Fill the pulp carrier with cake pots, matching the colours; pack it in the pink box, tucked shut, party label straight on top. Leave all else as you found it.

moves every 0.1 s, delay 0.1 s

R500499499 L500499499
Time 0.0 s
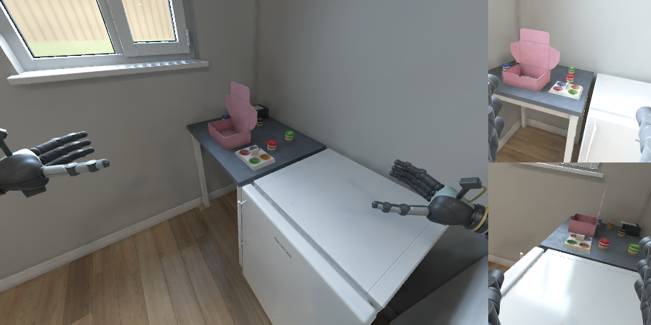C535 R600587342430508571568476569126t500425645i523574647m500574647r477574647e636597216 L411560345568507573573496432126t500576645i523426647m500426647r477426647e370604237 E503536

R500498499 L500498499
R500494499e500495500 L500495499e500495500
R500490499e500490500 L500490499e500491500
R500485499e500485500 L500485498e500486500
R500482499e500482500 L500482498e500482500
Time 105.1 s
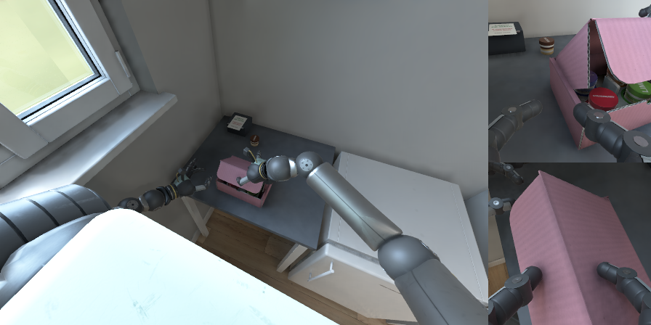C552 R505657357458577549566488574053t500464645i523602629m500535647r477602629e588608266 L463669364573528562565500424040t500519645i523406635m500462647r477403634e394615250 E526552

R501511499513500494500 Lt500510500i500495497m500499500
R500513499515500493500 Li500496497m500501500
R500515499515500493500e507504491 Lm500502500r500498498
R501515499515501493500t500501500e506502494 Lm500503500r500498498
R501514499514501494500m500499499 Li500498498m500503500
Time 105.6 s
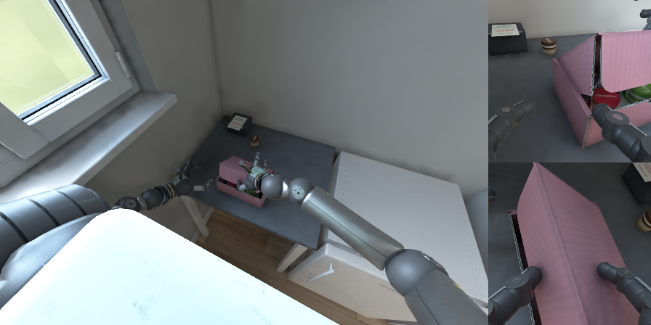C552 R505664358467567566563463569053t500464645i523602629m500535647r477602629e591611261 L463668364573528562565500424054t500532645i523399631m500460647r477399631e394616251 E526552

R501514498511500495500 Lm500504500
R501511498508500496500
R501510497505501498500 Lm500504500r500497497
R500509497
R500508497 Li500497497m500503500
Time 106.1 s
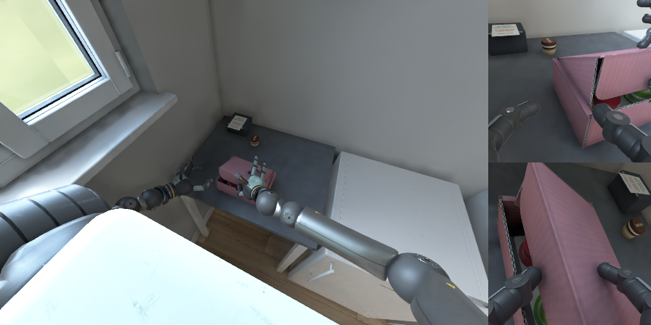C552 R505670357471558576560449562054t500464645i523602629m500535646r477602629e591613260 L463668364573528562565500424050t500532645i523400631m500464647r477399631e394616251 E526552

R501506498 Lm500503500
R501504498499500500500t500505500i500498502m500493500r500498502 Lm500504500
R501503499t500508499i500495504m500488499r500495504
Rt500511498i500494505m500484498r500494505
Ri500494505m500486498r500494505
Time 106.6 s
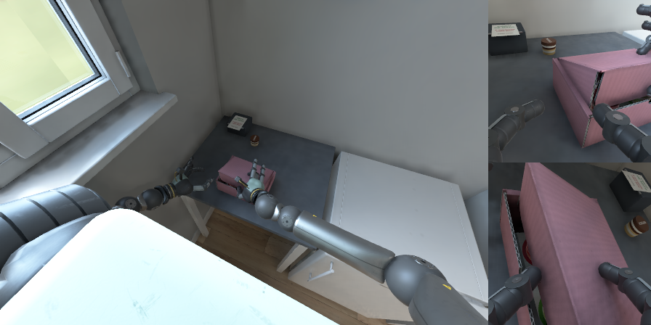C552 R504672356472559576560449562051t500465645i523600632m500534646r477600632e590613259 L463668364573528562565500424046t500532645i523400631m500468647r477399631e394616251 E526552

Rt500506499i500494505m500492499r500494505
Rt500502500i500494505m500495500r500494505
Rt500499500m500498500
R499500497496500502500t500501500i500499500m500499500r500499500
R499500496492500504500t500501500i500504497m500499500r500504497e500499501
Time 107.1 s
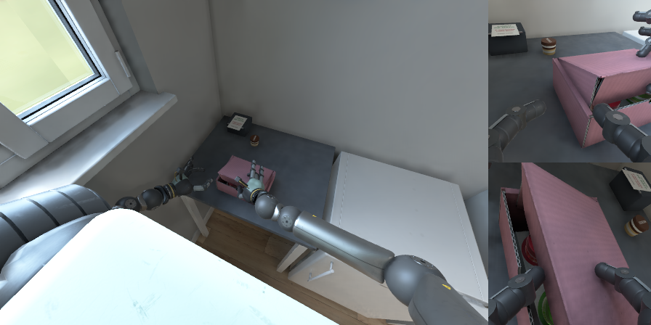C552 R504672356472559575560449562049t500467645i523592638m500533646r477592638e590614259 L463668364573527562565500424045t500532645i523400631m500469647r477399631e394616251 E526552

R498501494489500506500t500501500m500499500e500500501
R498503493487500507500t500500499
R498505491487500506500m500497499
R498505491488500506500t500499500m500497499
R497506492490500505500t500495500m500499499
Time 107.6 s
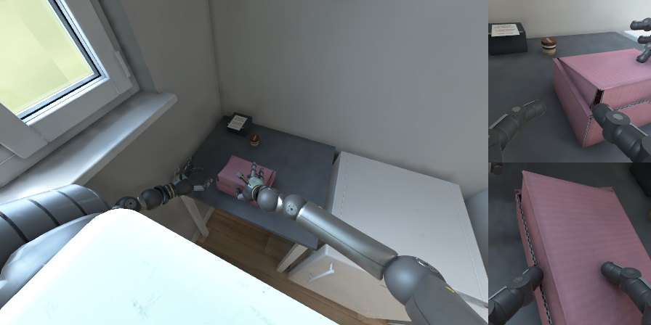C552 R503674353465570562564469570054t500466644i523596635m500538647r477596635e589614259 L463668364573528562565500424045t500532645i523400631m500469647r477399631e394615250 E526552

R497507493492500504500i500503497r500503497
R497508494495500503500i500504496m500499500r500504496
R498509495
R500508497i500503498r500503498
R500507498m500496500
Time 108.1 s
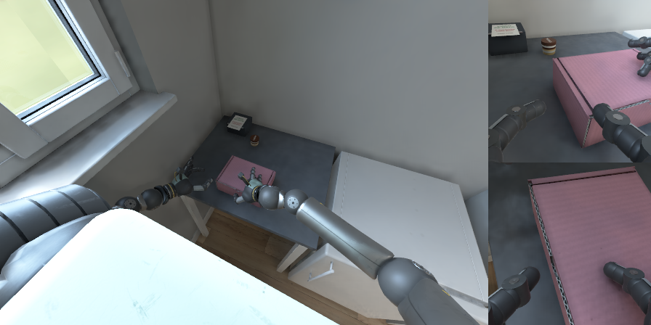C552 R501678350461574556566480573062t500461644i523596635m500541646r477596635e587616258 L463668364573528562565500424045t500532645i523400631m500469647r477399631e394615250 E526552

R500505498t500499501i500504497r500504497
Ri500505496m500495501r500505496
R501505499m500494501
Rm500493501
Rm500496501 Lt500499500i500498498r500498498
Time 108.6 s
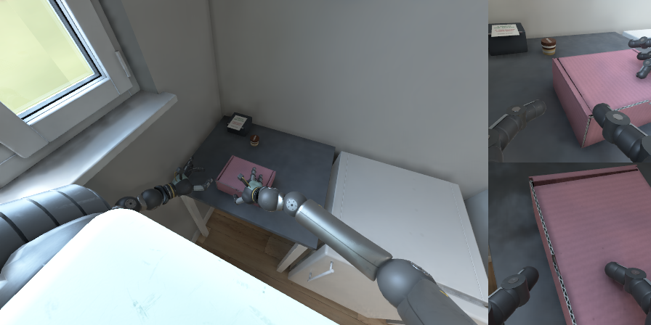C552 R501678350461573557566479572064t500460645i523602630m500542646r477602630e587616258 L463668365573527562565500424045t500532645i523400631m500469647r477399631e394616251 E526552

R501498499t500503500m500495501 L503500506502500503500t500496500m500504500
R501487499e503494505 L506500517506501507500t500495500m500505500
R507475504m500495500 L510500530510501513500t500495500i500497497m500505500
R516468511500501500500 L514501539513501517500t500495500m500505500
R525472516500502500500t500507499i500498501m500491499r500498501 L516501544514501520500t500495500m500505500
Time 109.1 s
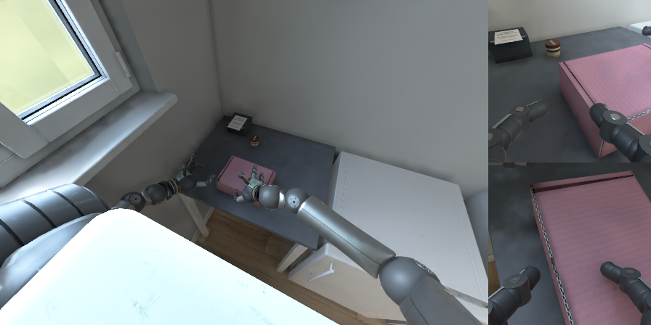C552 R504672351462574556566479572057t500462645i523602629m500537647r477602629e590613259 L466669374570530565563517424037t500528645i523401632m500473647r477400632e397618260 E526552

R532477522500503501500t500502500i500500499m500497500r500500499 L516500545515500522500t500499500m500501500
R536481525t500499500i500501499m500499500r500501499e512485509 L514499546515500523500t500495499i500497498m500507498r500498498
R537481526501502500500t500497500m500503500e513483511 L514499547515501523500t500498500i500497497m500502500
R536482525501502500500t500498500e511484510 L513499548515502524500t500497499m500505499
R534483523500502500500 L513499547514503525500t500492498i500501501m500510497r500500499
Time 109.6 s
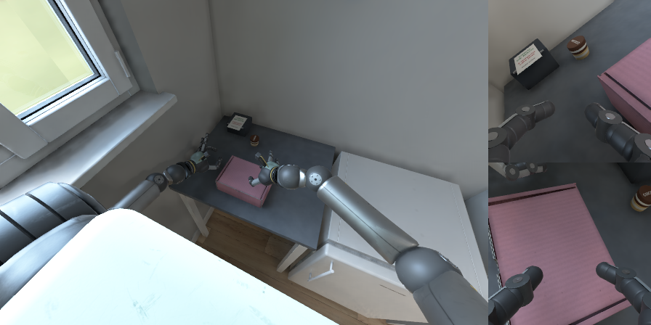C552 R521660364464573558569479569053t500463645i523603629m500535647r477603629e596606263 L474670400558536573545561434026t500523645i523399631m500479646r477401632e405622281 E526552

R528485519500502500500 L513499547514503526500t500498500i500499499m500502500r500497497
R521489513501502500500 L514499546513504527500t500501501i500499499m500497501r500497498
R513493508 L514499545512504527500m500494502r500498498
L513498544512504526500i500497497r500496496
R501498499500500500500 L512499537510504522500i500497498r500497497
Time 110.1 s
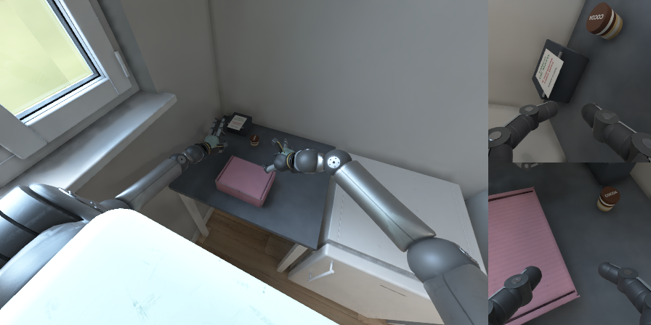C552 R533655372465573559571479567055t500463645i523603629m500536647r477603629e598602265 L481670426544541580504588452024t500522645i523401632m500480646r477401632e418619303 E526552

L509498528507503517500
L505499515504501511500i500497497
L502498505
Li500499499
hold
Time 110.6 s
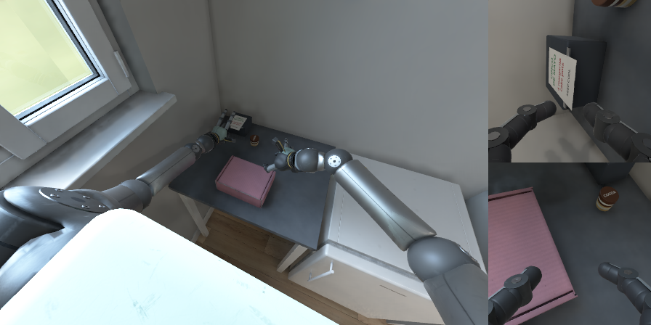C552 R533655372465573559571479567055t500463645i523603629m500536647r477603629e598602265 L484670437538542582482591462025t500522645i523397629m500479646r477398629e424617310 E526552

Lt500499500
L503502504t500497500m500503500
L507507511t500496499i500501501m500505499r500500501
L510510517t500498500i500500501m500501500r500499500
L511510518t500498500m500502500
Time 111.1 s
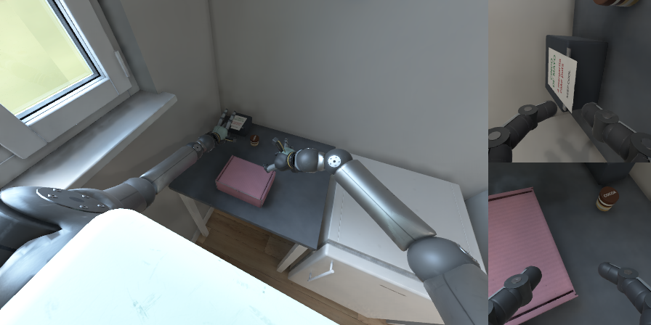C552 R533655372465573559571479567055t500463645i523603629m500536647r477603629e598602265 L486672441538542582482591461020t500520645i523398629m500482646r477397629e431616315 E526552

L510509517t500500501m500500501
L509509516t500501500
L507505511t500501500i500499499
R500499498
L500499498
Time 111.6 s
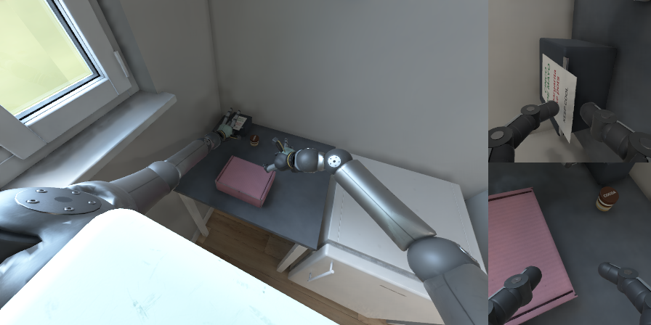C552 R532655372465573559571479567055t500463645i523603629m500536647r477603629e598602264 L490677449538542582482591462020t500520645i523399630m500482647r477397629e444611323 E526552

hold
Lt500499500m500501500
Lt500496500m500504500
Lt500495500m500506500
Lt500495500
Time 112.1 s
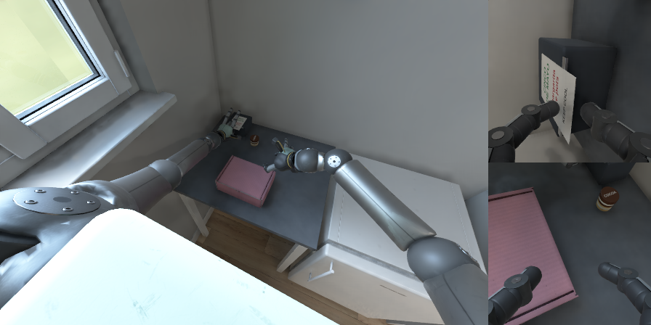C552 R533655372465573559571479567055t500463645i523603629m500536647r477603629e598602265 L490677449538542582482591462017t500519645i523399630m500484647r477397629e444611323 E526552

Lt500495500m500506500
Lt500495500m500506500
Lt500495500m500506500
Lt500495500m500506500
Lt500495500
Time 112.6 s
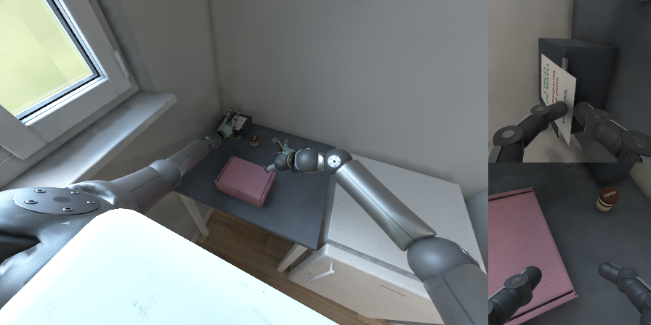C552 R532655372465573559571479567055t500463645i523603629m500536647r477603629e598602265 L490677449538542582482591462002t500512645i523399630m500492647r477397629e444611323 E526552

Lt500495500m500501499
Lt500497499i500499499m500505498
Lt500495497i500501500m500511495r500503503
Lt500493496i500504503m500516493r500506505
Lt500492496i500507505m500516492
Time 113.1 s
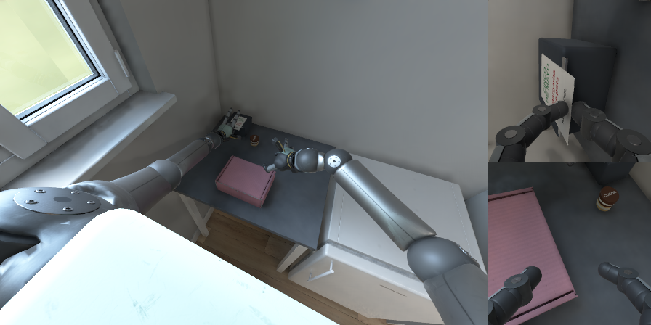C552 R533655372465573559571479567055t500463645i523603629m500536647r477603629e598602265 L490677449538542582482591462000t500510645i523400632m500493647r477398630e444611323 E526552

L501497498i500506505m500515493r500506505
L501496498i500504503r500506505
L500496497i500502501r500506505
L500497497r500507505
hold
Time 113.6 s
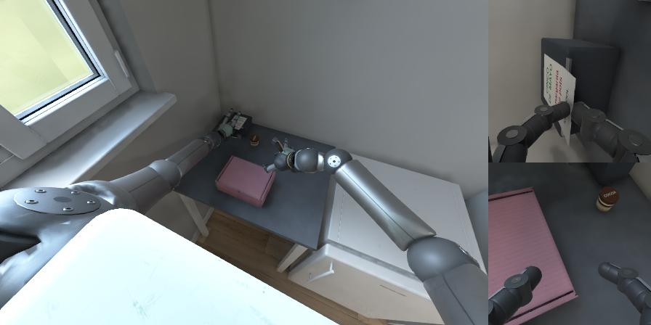C552 R532655372465573559571479567055t500463645i523603629m500536647r477603629e598602265 L490676449538542583483591462000t500509645i523412640m500494647r477407637e443611323 E526552

Li500498499
Lr500502501
L499490495r500502501
L498478492501500500500r500503501
L496468488503500499500r500503502
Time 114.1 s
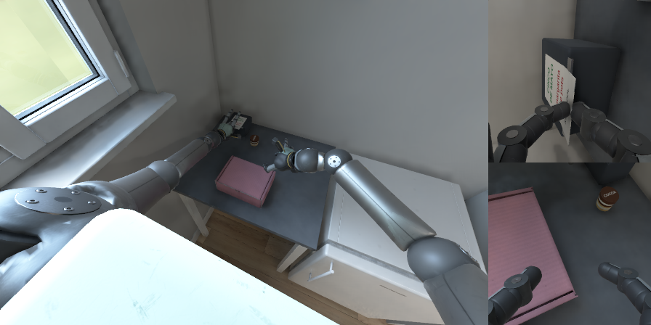C552 R532655372465573559571479567055t500463645i523603629m500536647r477603629e597602264 L490674449538542583483591462000t500509644i523412641m500495646r477413641e438613320 E526552

L495460488507500497500r500504502e472505486
L498462482508500496500r500505502e472506482
L503471470507500497500r500503501e472509476
L507481457r500503501e473512470
L509489449502501500500r500504502e475511468
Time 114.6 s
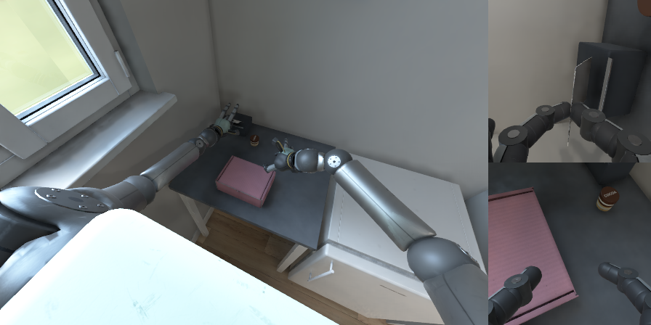C552 R533655372465573559571479567055t500463645i523603629m500536647r477603629e598602265 L489657438539532586487595471000t500509644i523411640m500495646r477418643e421618308 E526552

L511495444e478510467
L511498444e481508468
L511499444e483506469
L511500444
L511500444501501500500
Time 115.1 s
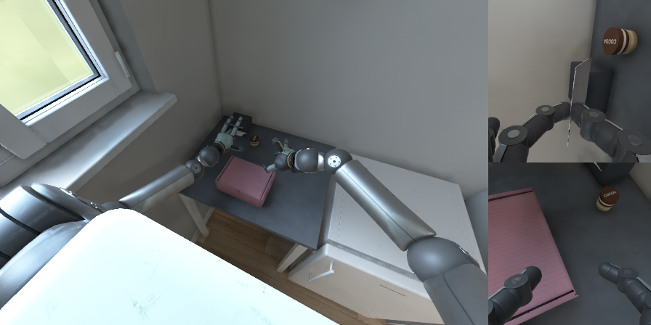C552 R533655372465573559571479567055t500463645i523603629m500536647r477603629e598602265 L494656409540531586487595471000t500509644i523411640m500495646r477422645e410622290 E526552

L511500444500501500500
L511499444
L511500443
L511500444502501500500
L510500446503501499500e498503470
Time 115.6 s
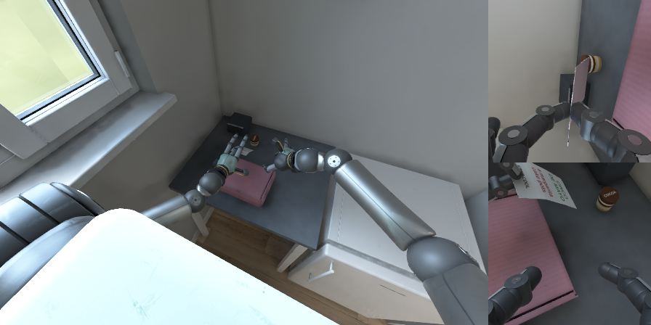C552 R533655372465573559571479567055t500463645i523603629m500536647r477603629e598602265 L499656378541532586487595471000t500509644i523411640m500495646r477422645e405624273 E526552

L509500453504500498500
L507500464504500499500
L504500478503500499500
L502500490
hold
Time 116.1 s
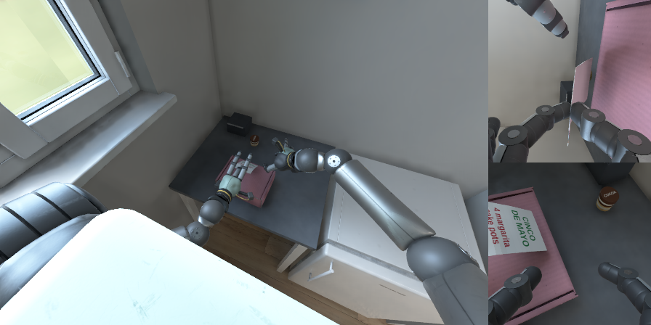C552 R533655373465573559571479567055t500463645i523603629m500536647r477603629e598602266 L502656360542526587489597477000t500509644i523411640m500495646r477422645e405625262 E526552

hold
hold
hold
L500507499499501500500t500493497m500511495
L500516500498501501500
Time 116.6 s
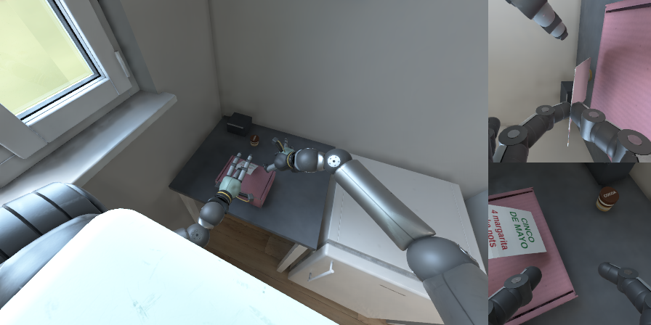C552 R533655373465573559571479567055t500463645i523603629m500536647r477603629e598602266 L502658360542526587489597476000t500508644i523411640m500495646r477422645e405625262 E526552

L500517500497501502500
R499501500 L500515499495501503500
R495508504 L499512498492500504500
R490516509 L499508497489500505500
R485524514 L499507497488500506500
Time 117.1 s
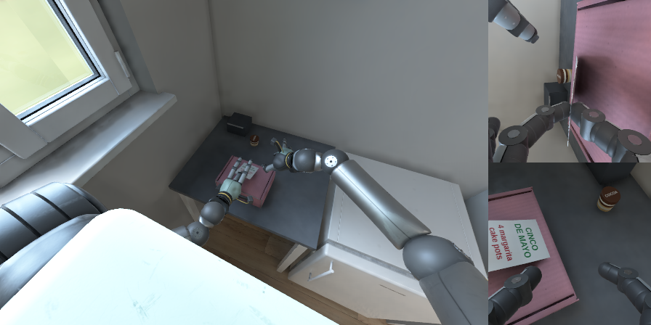C552 R530659375465573559571479567055t500463645i523603629m500536647r477603629e594603267 L502666360541539582482592465000t500508644i523411640m500495646r477422645e405625264 E526552

R482529517 L499507498489500506500
R484529514e473501513 L500507498489500505500
R488524508e479500509 L500506498489500505500
R493518503 L500504497493500503500
R496513500
